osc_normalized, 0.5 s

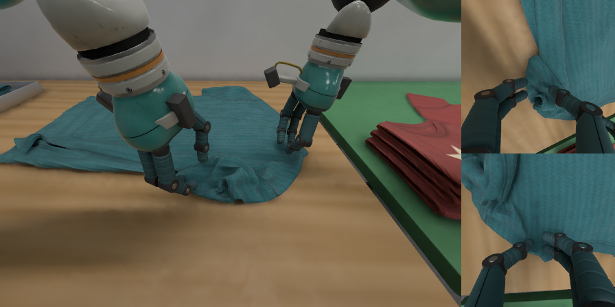R 454 -117 44, 1 13 -99, 100 -3 0, 12, tips 0 -15 145, 12 14 146, -12 14 146. L 371 60 58, 18 -15 -97, 88 -41 23, 33, tips 0 25 146, 12 -24 146, -12 -24 147. Base. Head 0 42. Camera 192 0 250, 74 0 -67, 0 -100 0

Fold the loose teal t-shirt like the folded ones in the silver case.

[-0.001, 0.000, -0.068, 0.000, 0.000, 0.000, 0.81, 0.000, 0.000, 0.000, 0.000, 0.000, 0.000, 0.000, 0.000, 0.000, -0.003, 0.000, -0.088, 0.000, 0.000, 0.000, 0.48, 0.000, 0.000, 0.000, 0.000, 0.000, 0.000, 0.000, 0.000, 0.000, 0.000, 0.000, 0.000, 0.000, 0.000]
